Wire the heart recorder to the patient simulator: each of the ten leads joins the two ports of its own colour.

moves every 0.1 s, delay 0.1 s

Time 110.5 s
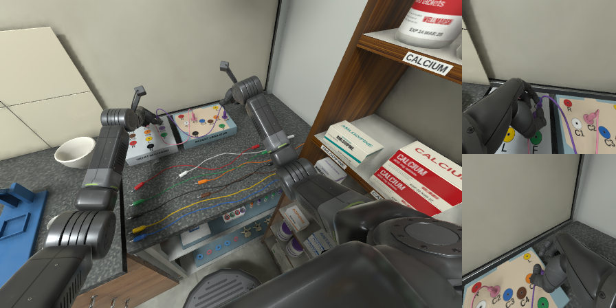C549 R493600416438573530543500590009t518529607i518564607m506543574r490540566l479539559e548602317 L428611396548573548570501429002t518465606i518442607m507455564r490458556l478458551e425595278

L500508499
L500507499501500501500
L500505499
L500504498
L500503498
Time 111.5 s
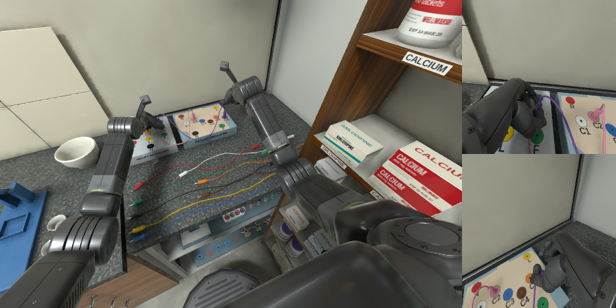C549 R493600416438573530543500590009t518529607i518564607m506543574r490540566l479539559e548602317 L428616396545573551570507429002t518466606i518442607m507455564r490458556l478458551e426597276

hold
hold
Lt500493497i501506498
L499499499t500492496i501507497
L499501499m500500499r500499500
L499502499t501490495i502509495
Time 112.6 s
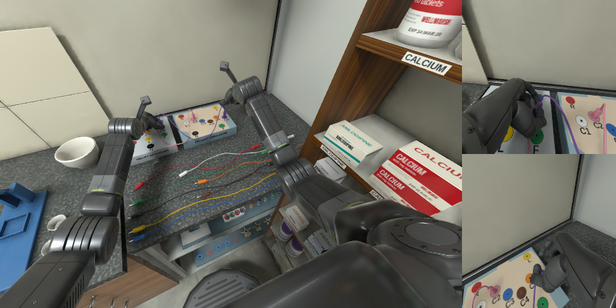C549 R493600416438573530543500590009t518529607i518564607m506543574r490540566l479539559e547602318 L428617397545573551570507429002t518465606i520442607m507455563r490457556l478458551e426597276

Lt501482490i500515491
Lt502482490
hold
hold
L498503499t503480488i503517489
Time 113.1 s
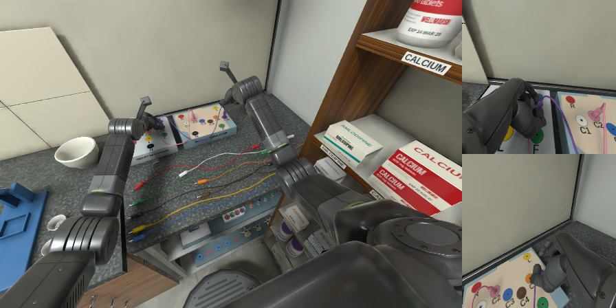C549 R493600416438573530543500590009t518529607i518564607m506543574r490540566l479539559e547602318 L428617397545573551570507429002t517465607i519442608m507455563r490457556l478458551e426598276

Lt503478486i503518487
L498503498i504519487
L498504498
hold
hold
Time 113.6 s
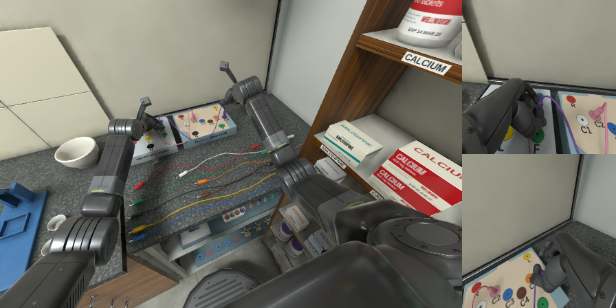C549 R493600416438573530543500590009t518529607i518564607m506543574r490540566l479539559e547602318 L427618397545573551570507429002t518466607i518443607m507455563r490457556l478458551e426598276

hold
Lt503475483i505521485
L498502498
L498504498t503474482
L498507498i505522484
L498509498
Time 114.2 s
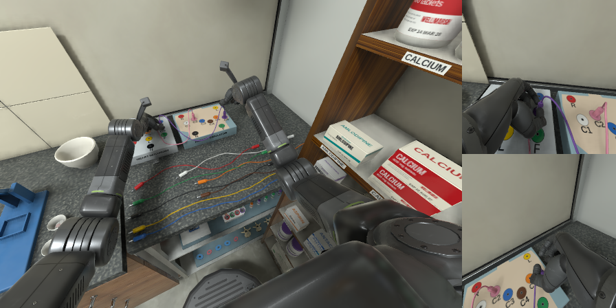C549 R493600416438573530543500590009t518529607i518564607m506543574r490540566l479539559e547602318 L427618396545573551570507429001t518466607i518443607m507455563r490457556l478458551e426598276

L498510499
L498511498
L499510498
hold
Lt504482489i504517489
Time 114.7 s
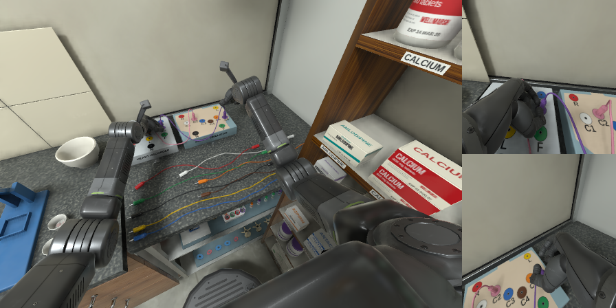C548 R493600416438573530543500590009t518529607i518564607m506543574r490540566l479539559e547602318 L426620396545573551570507429000t517458603i519448605m507455563r490457556l478458551e426599276

Lt504481488i504518488
hold
L505502500t504483489i504517489
Lt503486491i503515490m500500501
Lt503488494i503513493r500501501l500500501
Lt502491495i502511494m500500502r500501502l500501502
Lt502494497i502508496m500501503l501501503
